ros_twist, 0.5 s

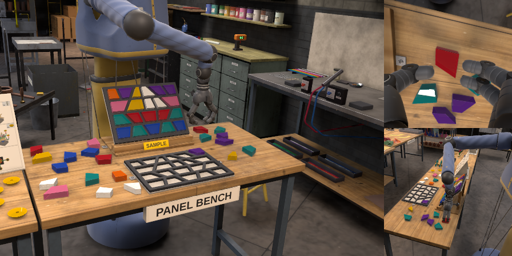R 594 39 48, 2 1 -100, 10 99 2, 45, tips 0 -35 159, 15 33 160, -15 33 160. Base. Camera 1918 -1290 693, -68 65 -34, 68 74 6

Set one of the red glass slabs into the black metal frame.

twist: {linear: {x: -0.007, y: 0.003, z: -0.007}, angular: {x: 0.00, y: 0.01, z: -0.04}}
gripper: {position: 0.046}
thumb: {thumb_x: 0.000, thumb_y: 0.000, thumb_z: 0.000}
index: {index_x: 0.000, index_y: 0.000, index_z: 0.000}
middle: {middle_x: 0.000, middle_y: 0.000, middle_z: 0.000}
cmd_vel: {linear: {x: 0.000, y: 0.000}, angular: {z: 0.000}}
